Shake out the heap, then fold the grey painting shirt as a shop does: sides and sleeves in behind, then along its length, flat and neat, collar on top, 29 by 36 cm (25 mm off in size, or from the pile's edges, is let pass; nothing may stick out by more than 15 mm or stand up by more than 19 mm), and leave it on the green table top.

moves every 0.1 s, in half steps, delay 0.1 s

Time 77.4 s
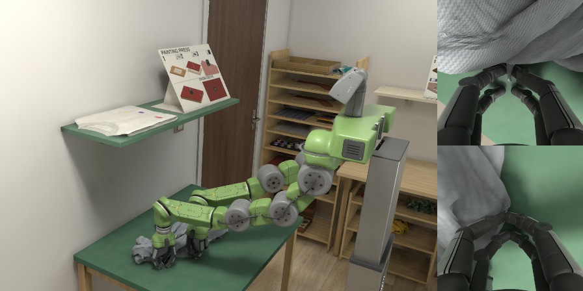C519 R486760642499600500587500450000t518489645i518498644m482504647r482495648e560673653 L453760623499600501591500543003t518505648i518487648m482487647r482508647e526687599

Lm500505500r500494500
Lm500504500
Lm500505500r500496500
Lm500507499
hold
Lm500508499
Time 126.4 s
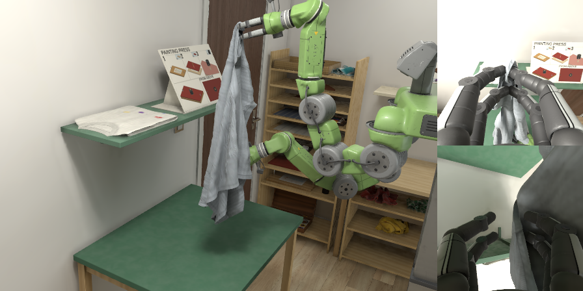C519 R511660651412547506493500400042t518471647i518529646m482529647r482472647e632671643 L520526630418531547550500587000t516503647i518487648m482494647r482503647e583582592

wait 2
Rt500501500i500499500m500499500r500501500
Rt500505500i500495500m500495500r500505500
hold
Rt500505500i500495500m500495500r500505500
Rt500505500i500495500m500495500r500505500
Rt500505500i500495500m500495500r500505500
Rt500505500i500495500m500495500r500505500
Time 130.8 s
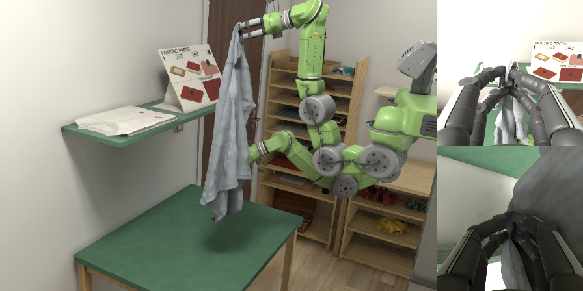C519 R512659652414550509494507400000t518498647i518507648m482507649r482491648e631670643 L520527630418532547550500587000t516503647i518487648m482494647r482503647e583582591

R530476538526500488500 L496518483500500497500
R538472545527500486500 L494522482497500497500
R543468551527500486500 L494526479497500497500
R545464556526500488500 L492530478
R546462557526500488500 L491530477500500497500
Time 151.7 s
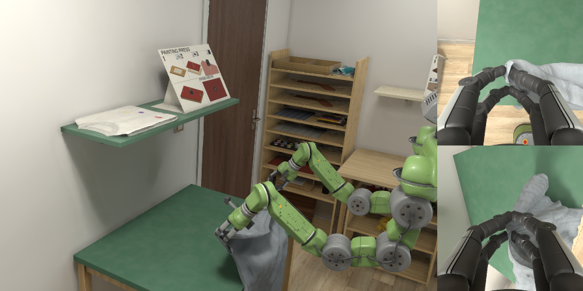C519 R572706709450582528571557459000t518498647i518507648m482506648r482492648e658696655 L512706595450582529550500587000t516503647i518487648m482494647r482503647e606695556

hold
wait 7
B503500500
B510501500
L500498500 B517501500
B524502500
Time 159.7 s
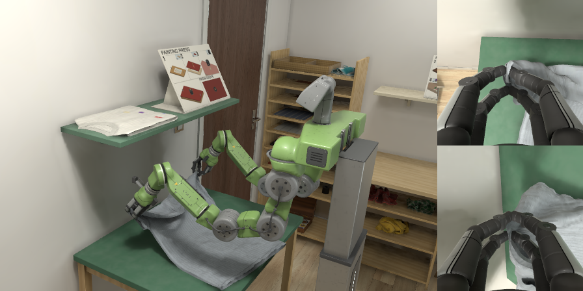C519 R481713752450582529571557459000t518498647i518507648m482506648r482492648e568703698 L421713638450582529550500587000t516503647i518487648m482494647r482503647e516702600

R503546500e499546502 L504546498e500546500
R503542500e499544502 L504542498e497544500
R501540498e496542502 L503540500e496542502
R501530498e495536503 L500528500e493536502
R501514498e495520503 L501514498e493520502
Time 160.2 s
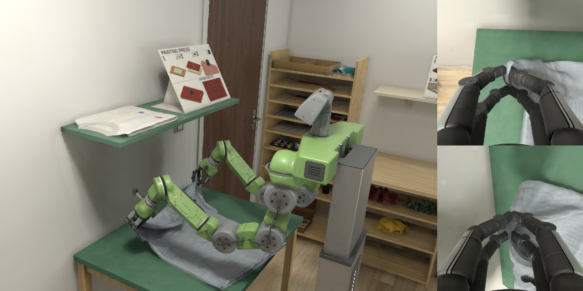C519 R481724752450582529571557459000t518498647i518507648m482506648r482492648e568713698 L422724638450582529550500587000t516503647i518487648m482494647r482503647e516712599

hold
hold
hold
hold
hold
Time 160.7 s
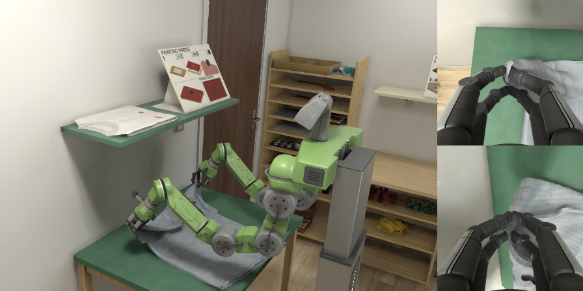C519 R481726752450582529571557459000t518498647i518507648m482506648r482492648e567716698 L421726638450582529550500587000t516503647i518487648m482494647r482503647e516715600

hold
R495502503498500499500 L496502502498500499500
R485508506498500496500 L489508504498500496500
R472516508497500495500 L479516506497500495500
R463524510497500495500 L472524505497500495500
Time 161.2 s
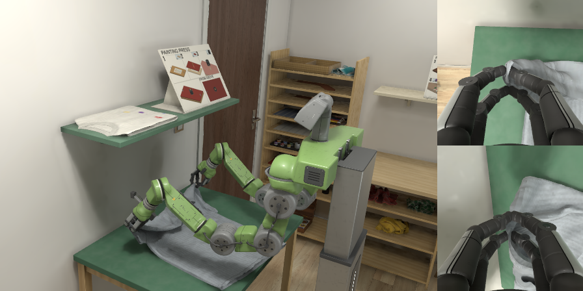C519 R478728753453584527573555458000t518498647i518507648m482506648r482492648e564714700 L419728639452584527550500587000t516503647i518487648m482494647r482503647e513713601

R456528515497500495500 L466528506497500495500
R453530516498500496500 L465530507498500496500
R457530514498500496500 L469530506498500496500
R463530510497500497500 L475530505498500496500
R470530508497500497500 L479532503497498495500
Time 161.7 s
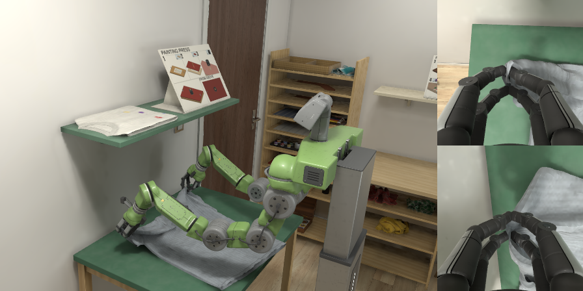C519 R466737757457587525575550457000t518498647i518507648m482506648r482492648e556708704 L410737641457587525550500586000t516503647i518487648m482494647r482503647e506710603

R474532507497500497500 L482534500497498495500
R475536505500500497500 L484536500497500495500
R475538502500500497500 L484538500497500495500
R476540501498500496500 L484540500497500495500
R479538501497500497500 L486538498497500495500
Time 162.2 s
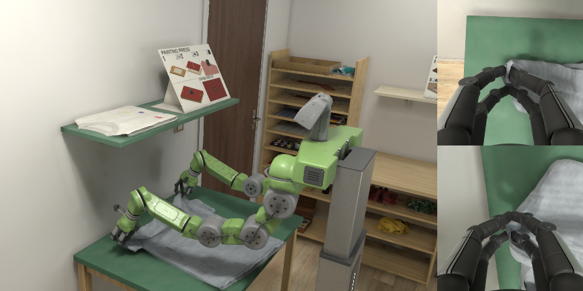C519 R458747758460589523577546456000t518498647i518507648m482506648r482492648e550704706 L405747641462590522550500587000t516503647i518487648m482494647r482503647e501708604

R482536500497500497500 L488534498497500495500
R484530500 L490528499497500495500
R490520499500500497500 L493520499497500495500
R496512499498500496500 L497512497497500495500
R498504499 L501504498497500497500
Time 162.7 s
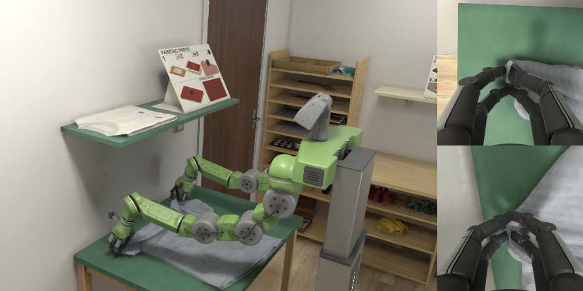C519 R454754758463590521578543455000t518498647i518507648m482506648r482492648e546700707 L402754641467592520550500587000t516503647i518487648m482494647r482503647e497705605

L503500500
hold
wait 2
R503498500
L500498500
hold
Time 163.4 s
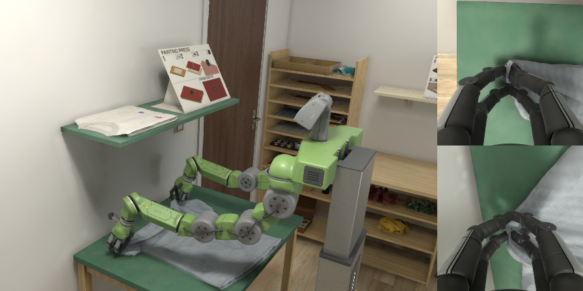C519 R454755758463591521579542455000t518498647i518507648m482506648r482492648e545698707 L402755641467593519550500587000t516503647i518487648m482494647r482503647e496704605

L500498500
hold
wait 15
L503502500t502468478i500546467m500542467r500457464
L503508500t502480486i500534479m500530479r500470478
L503510500t502505497i500508494m500502495r500499495
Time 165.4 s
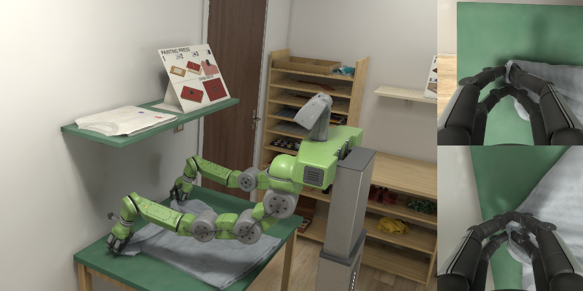C519 R454755758463591521579542455000t518498647i518507648m482506648r482492648e545698707 L402755641467593519550500587000t516503647i518487648m482494647r482503647e496704606

L501510498t502522499i500487499m500481499r500522499
Lt502524500i500482500m500479501r500524500
Lt501520501i500480502
Lt500507501i500491501
Li500498500
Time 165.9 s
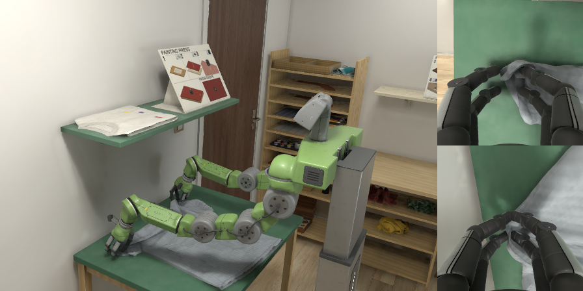C519 R454755758463591521579542455000t518498647i518507648m482506648r482492648e545698707 L402757641467593519550500587038t519528646i518474646m482476647r482524646e496705605

Lt500498500
hold
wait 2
L506490499t500502500i500498500m500497500r500503500
L507480498502500501500t500508500i500493500m500492500r500508500
L507466498502500504500t500513500i500487500m500486500r500513500
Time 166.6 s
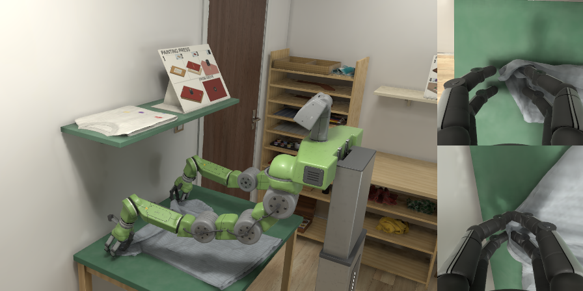C519 R454755758463591521579542455000t518498647i518507648m482506648r482492648e545698707 L402756641467592519550500587045t519531647i518469647m482470647r482530646e497705605

L508454499502500504500t500516500i500484500m500483500r500517500
L510446501503500503500t500517500i500482500m500482500r500518500
L511442499503500503500t500512500i500487500r500513500
L511444499
L511446499500500503500r500503500
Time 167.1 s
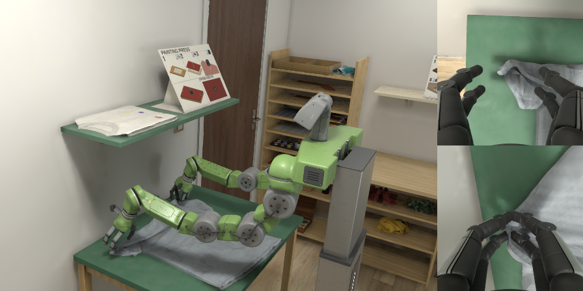C519 R454755758463591521579542455000t518498647i518507648m482506648r482492648e545698707 L404742640464591521550500587088t519552647i518448647m482449647r482552647e499703605

L516452503502500504500
L523454506502500504500e512504502
L533454514502500504500e515506504
L540452520502500504500e519504508
L548450527505500504500e521504509
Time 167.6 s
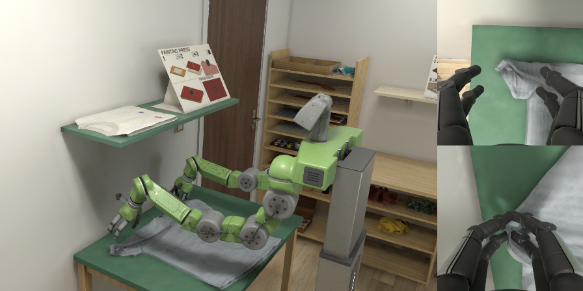C519 R454755758463591521579542455000t518498647i518507648m482506648r482492648e545698707 L410730643460589522550501587089t519553647i518448647m482448647r482552647e503704605

L554450532503500503500e524504515
Re496496502 L559452536502500504500e527498515
L560452537502500504500
L563454540503500503500
L565454541503500503500
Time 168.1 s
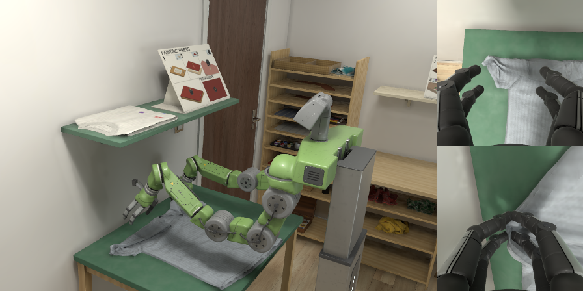C519 R454755759463591521579542455000t518498647i518507648m482506648r482492648e545698707 L423719652457587524550500587089t519553647i518448647m482448647r482553647e510705608

L563456540503500503500
L562460538502500504500
L556464536502500504500
L551468532503502503500
L544472529503502503500
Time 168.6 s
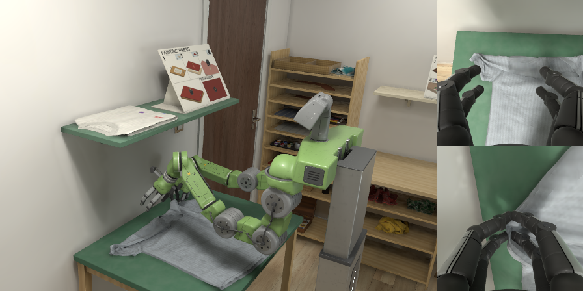C519 R454755759463591521579542455000t518498647i518507648m482506648r482492648e545698707 L440707663453584527550500587089t519553647i518447647m482448647r482553647e519703613

L536478522502500504500
L526484516503500505500
L518490510
L510494503502500501500
hold
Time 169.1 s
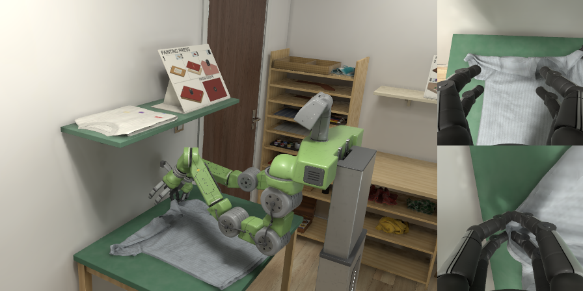C519 R454755759463591521579542455000t518498647i518507648m482506648r482492648e545698707 L446703667450582528550500587089t519553647i518447647m482448647r482553647e523703614

hold
hold
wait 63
L502506504498500496500t500495500i500502500m500502500r500498500
L501514511495500491500t500490500i500508500m500507500r500492500
L503524521493500489500t500487500i500512500m500511500r500488500
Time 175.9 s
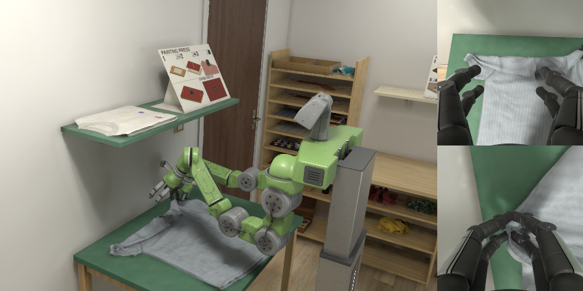C519 R454755758463591521579542455000t518498647i518507648m482506648r482492648e545698707 L446704668451583528550500587088t519552647i518448647m482448647r482552647e523703614

L505534528493500489500t500492500i500512500m500511500r500488500
L507546535493500489500t500496500i500512500m500511500r500488500e489500522
L506552539493500489500t500498500i500512500m500512500r500488500e488504527
L507560545493500489500t500494500i500506500m500511500r500494500e490504528
L506562549495500488500t500490500i500505500m500506500r500495500e488502529
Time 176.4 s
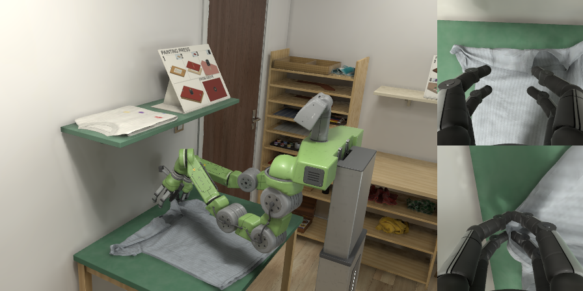C519 R454755758463591521579542455000t518498647i518507648m482506648r482492648e545699707 L447716677461590522550500587056t519539647i518466647m482466647r482534647e520702621

Re496488502 L507564550495500488500t500497500i500506499m500505499r500494499e487502531
L507564550493500489500t500487497i500523494m500521494r500477494
L506560546493500489500t500498500i500502500m500502500r500498500
L507558542493502489500t500487498i500513497m500513497r500487497
L506548536496502489500t500503501i500490502m500490502r500510502
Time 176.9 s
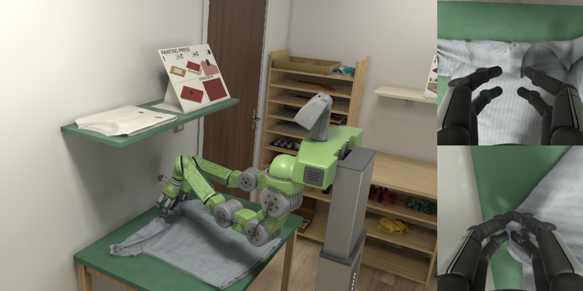C519 R454755759463591521579542455000t518498647i518507648m482506648r482492648e545698707 L448732689471594516549501587029t519526645i518481644m482481644r482519644e518701628

L506540531496500489500i500492502r500508502
L502528523495500491500i500490502r500510502
L501518514495500491500
L503508505498500493500
L503500500500500497500
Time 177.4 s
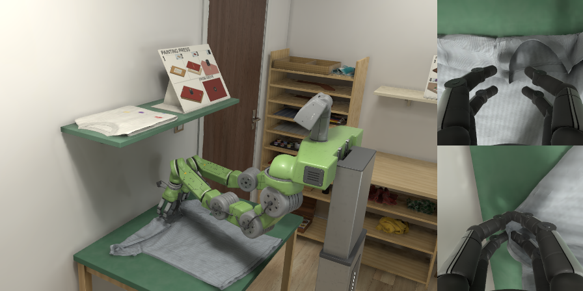C519 R454755759463591521579542455000t518498647i518507648m482506648r482492648e545698707 L449742697482598510550500587041t519529646i518472646m482472646r482529646e513696635

hold
L501498496
hold
hold
hold
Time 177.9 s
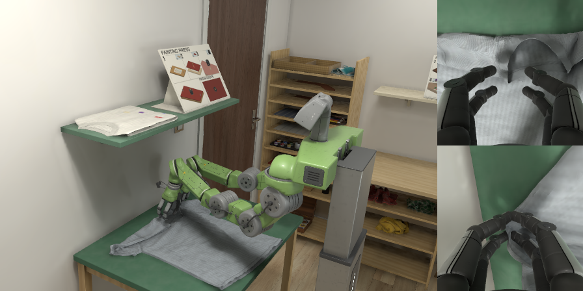C519 R454755759463591521579542455000t518498647i518507648m482506648r482492648e545698707 L449742697482598511550500587042t519529646i518471646m482471646r482529646e513696635

L501498496
hold
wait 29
L503504497498500499500
L501510496498500496500
L499520494497500495500
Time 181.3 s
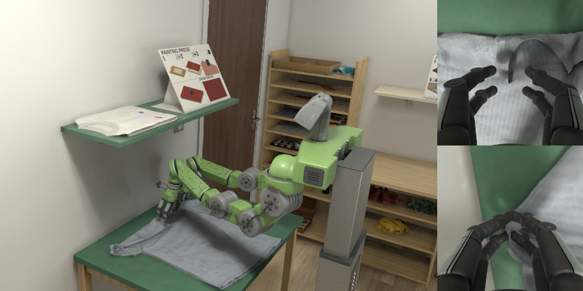C519 R454755759463591521579542455000t518498647i518507648m482506648r482492648e545698707 L449743696482598510550500587042t519529646i518471646m482471646r482529646e513695635

L499528494497500495500
L499532494498500496500
L498536493498500496500
L498532493498500496500
L499528494498500496500
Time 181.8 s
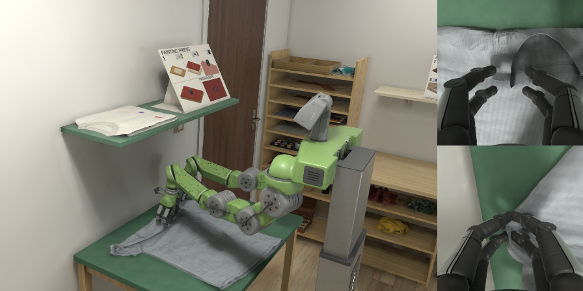C519 R454755759463591521579542455000t518498647i518507648m482506648r482492648e545698707 L448752695488599507550500587042t519529646i518471646m482471646r482529646e511696636

L501524496497500495500
L500514497
L501506496498500499500
hold
hold
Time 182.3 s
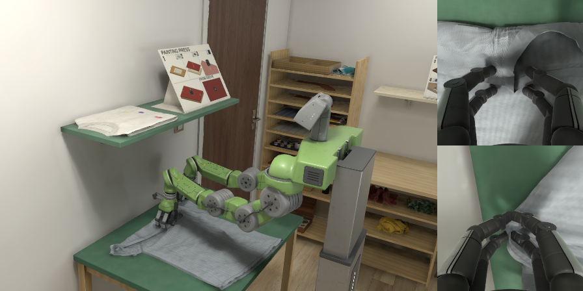C519 R454755759463591521579542455000t518498647i518507648m482506648r482492648e545698707 L448756695491599505550500587042t519529646i518471646m482471646r482529646e509695637

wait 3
Lt500499500i500501500m500501500r500499500
Lt500495500i500505500m500504500r500495500
hold
Lt500495500i500505500m500504500r500495500
Lt500496500i500505500m500504500r500495500
Lt500496500i500505500m500504500r500495500
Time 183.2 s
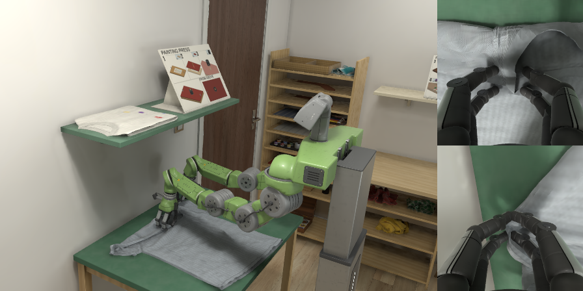C519 R454755759463591521579542455000t518498647i518507648m482506648r482492648e545698707 L448756695491599505550500587032t519524646i518476646m482475646r482524646e509695637

Lt500496500i500505500m500504500r500495500
Lt500496500i500505500m500504500r500495500
Lt500496500i500505500m500504500r500495500
Lt500496500i500505500m500504500r500495500
Lt500496500i500505500m500504500r500495500
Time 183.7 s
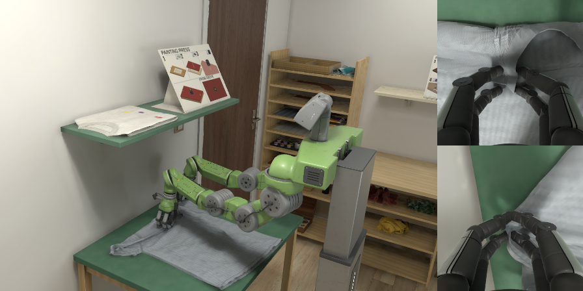C519 R454755759463591521579542455000t518498647i518507648m482506648r482492648e545698707 L448756695491599505550500587017t519517646i518483647m482481646r482516647e509695637

Lt500496500i500505500m500504500r500495500
Lt500496500i500505500m500504500r500495500
Lt500496500i500505500m500504500r500495500
Lt500496500i500505500m500504500r500495500
Lt500496500i500506500m500504500r500495500
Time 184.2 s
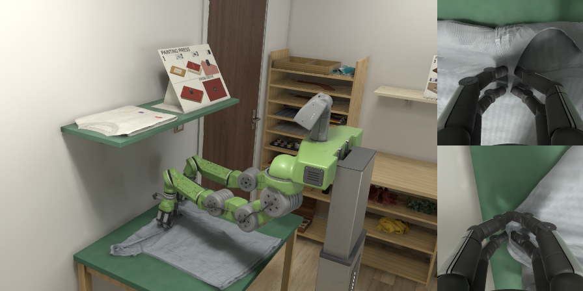C519 R454755759463591521579542455000t518498647i518507648m482506648r482492648e545698707 L448756695491599505550500587006t519511646i518490647m482487646r482510647e509695637

Lt500496500i500506500m500504500r500495500
Lt500496500i500506499m500504500r500494499
Lt500495500i500507499m500505500r500494499
Lt500494499m500506499r500494499
Lt500498499i500504498m500507499
Lt500494497i500510496m500508497r500492496
Lt500481490i500527484m500525486r500474485
Lt500471482i500541471m500539473r500460471
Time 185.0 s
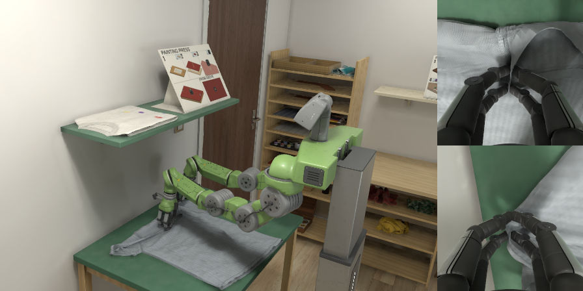C519 R454755759463591521579542455000t518498647i518507648m482506648r482492648e545698707 L448756695491599505550500587000t519508648i518493648m482490648r482507648e509695637

Lt500466477i500547462m500545465r500454462
Lr500454463
Lt500470479i500544464m500545466
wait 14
L498492499503500503500
L496486502503500505500
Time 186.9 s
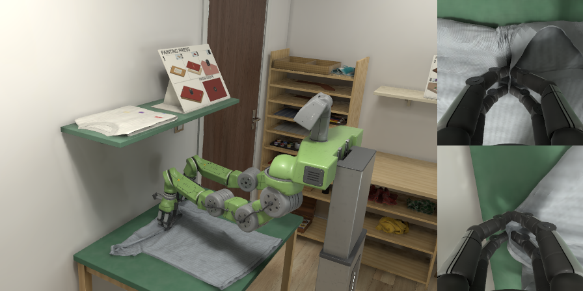C519 R454755759463591521579542455000t518498647i518507648m482506648r482492648e545698707 L448756695490599506550500587000t519505646i518495647m482490647r482506648e509695636

L489476504504500508500
L485468506505500509500
L482464509506500508500
L481462510506500508500
L481462507505500509500
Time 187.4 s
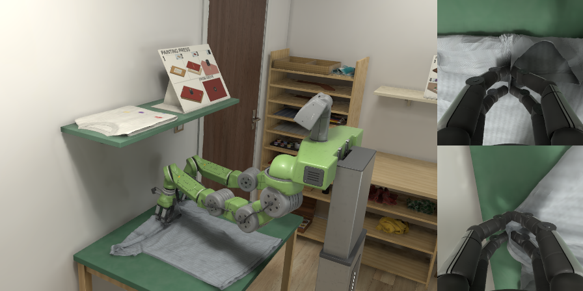C519 R454755759463591521579542455000t518498647i518507648m482506648r482492648e545698707 L444749697484598510550499587000t519504646i518495647m482490647r482506648e509694636

L482466506504500508500
L488474505504500508500
L493482502505500509500
L498490499
hold
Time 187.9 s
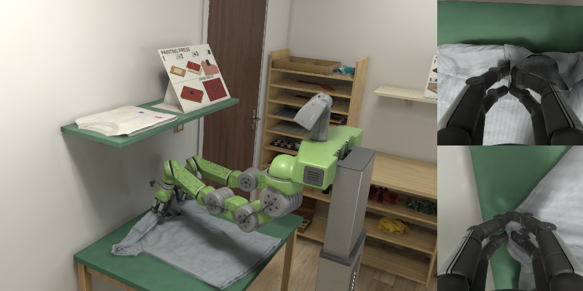C519 R454755759463591521579542455000t518498647i518507648m482506648r482492648e545698707 L440743699476596514550500587000t519505646i518495647m482490647r482506648e509693636

hold
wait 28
Lt500479487i500536474
Lt500512499i500496498
Lt500515500i500492499
Lt500517501i500492499
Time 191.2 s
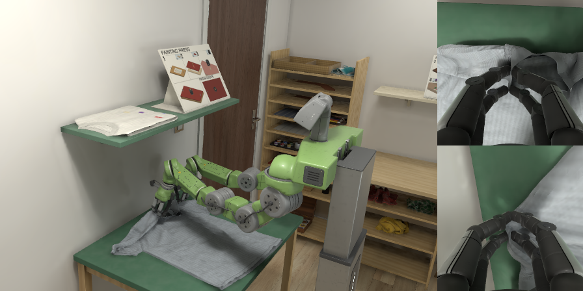C519 R454755759463591521579542455000t518498647i518507648m482506648r482492648e545698707 L440742699476596514550500587000t519510646i518495646m482490647r482506648e509693636

Lt500516501i500491500
Li500490500
Li500489500
Li500488501
Li500489501
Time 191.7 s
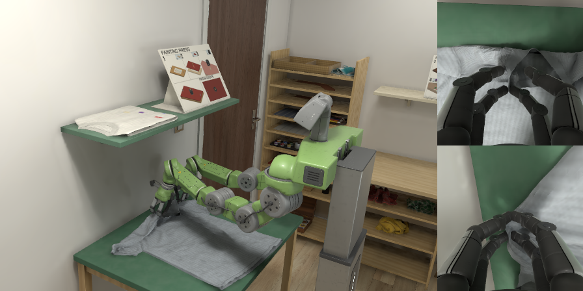C519 R454755759463591521579542455000t518498647i518507648m482506648r482492648e545698707 L440742699476596514550500587033t519529646i518480646m482490647r482506648e509693636

hold
hold
hold
hold
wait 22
L497494500503500505500
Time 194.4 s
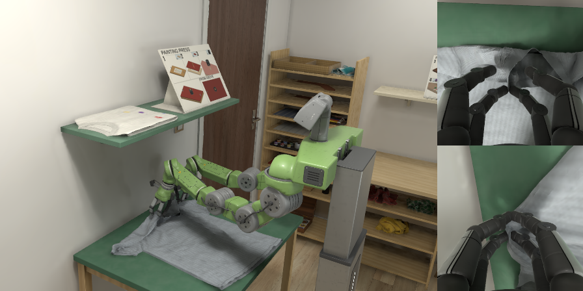C519 R454755759463591521579542455000t518498647i518507648m482506648r482492648e545698707 L440742699476596514550500587042t519529646i518471647m482490647r482506648e509693636

L492490504505500509500
L484482507507500511500
L475476511507500511500
L467474514508500512500
L466476516508500512500
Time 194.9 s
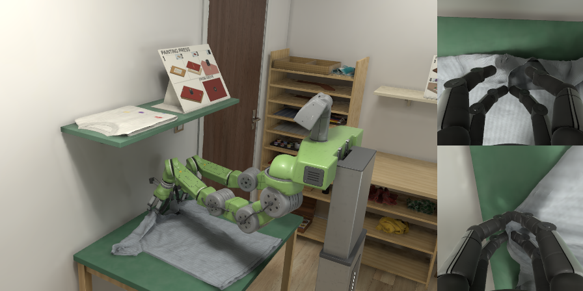C519 R454755759463591521579542455000t518498647i518507648m482506648r482492648e545698707 L435739702469593518550500587042t519529646i518471647m482490647r482506648e509693636

L467480514507500511500
L469486513505500512500
L470496511505500512500
L470502511507500511500
L470508511507500511500
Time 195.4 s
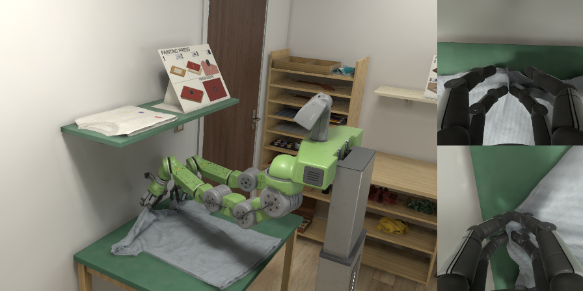C519 R454755759463591521579542455000t518498647i518507648m482506648r482492648e545698707 L425736706459588523550500587042t519529646i518471647m482490647r482506648e506690638

L468514510507500511500
L468518510505500509500
L470518511505500509500
L474516509507500511500
L479516506507500511500
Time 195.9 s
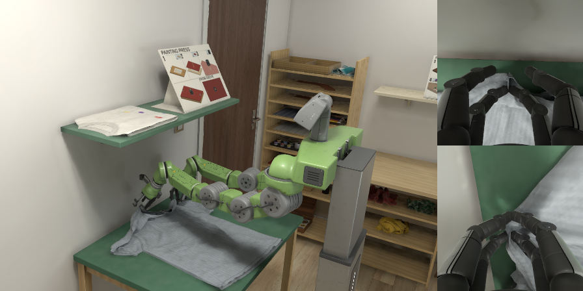C519 R454755759463591521579542455000t518498647i518507648m482506648r482492648e545699707 L416740710452584527550500587042t519529646i518471647m482490647r482506648e503688639

L487512503508500509500
L493506499506500508500
L497504497503500505500
hold
hold
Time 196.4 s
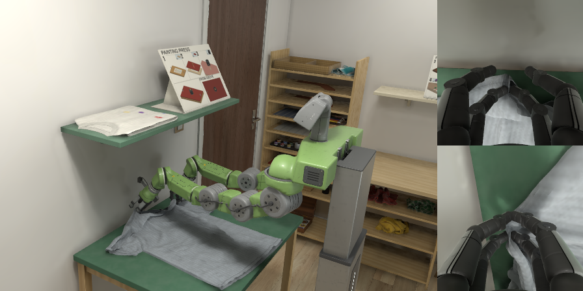C519 R454755759463591521579542455000t518498647i518507648m482506648r482492648e545699707 L412742711447579530550500587042t519529646i518471647m482490647r482506648e503690639

hold
hold
hold
L507498495
hold
hold
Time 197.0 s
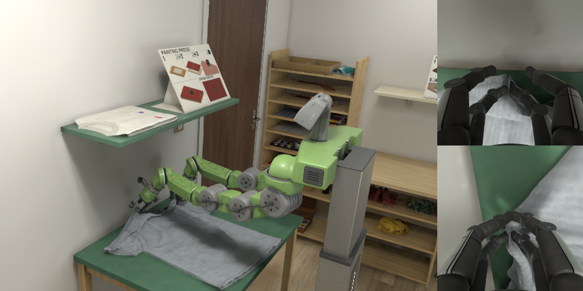C519 R454755759463591521579542455000t518498647i518507648m482506648r482492648e545698707 L413743711447579530550500587042t519529646i518471647m482490647r482506648e503691639

hold
L503496497
hold
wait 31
R502498501502500501500 L501500496
R502496504503500505500 L499502494502500501500
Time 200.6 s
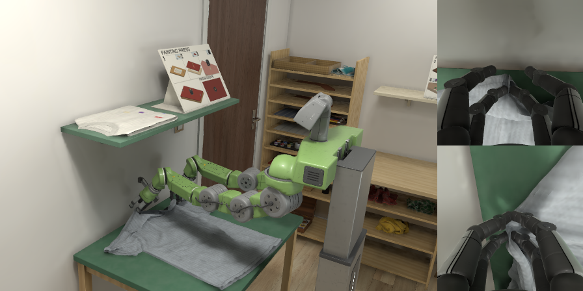C519 R454755759463591521579542455000t518498647i518507648m482506648r482492648e545699707 L413743711447579531550500587042t519529646i518471647m482490647r482506648e503690639

R501496511503500505500 L496506492
R500498516503500505500 L496510489500500503500
R498494522503500505500 L493510489
R499496523503500505500 L495516488502500501500
R497494526505500507500 L492514488
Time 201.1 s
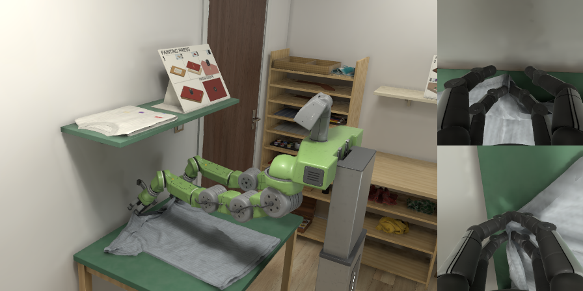C519 R453754764459588523577547456000t518498647i518507648m482506648r482492648e546699709 L411746709446578531550500587042t519529646i518471647m482490647r482506648e502691638

R497494526505502507500 L492516488502500501500
R498494522502502507500 L493510489500500503500
R497494519502500507500 L495510491
R500498513503500505500 L498508490502500501500
R501496508503500505500 L499504492
